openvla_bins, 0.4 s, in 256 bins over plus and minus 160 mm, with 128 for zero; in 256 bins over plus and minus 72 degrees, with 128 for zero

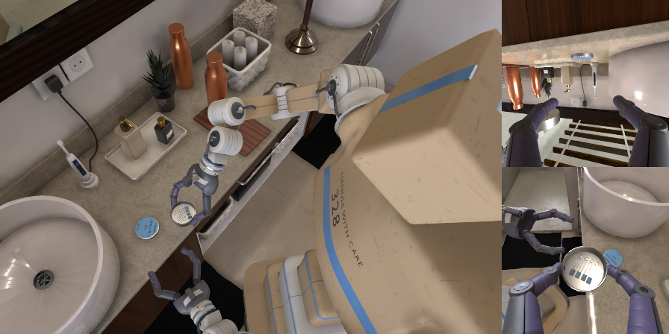R -180 120 941, -50 78 38, -73 -61 31, 62, tips 0 -40 146, 0 38 147. L -219 261 934, -63 -60 50, -78 53 -34, 86, tips 0 52 146, 0 -51 147. Camera 1045, 3 -51 -86

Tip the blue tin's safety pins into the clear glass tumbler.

160 66 158 131 128 128 95 128 128 128 128 128 128 134 136 127 128 128 128 174 128 128 128 128 128 128
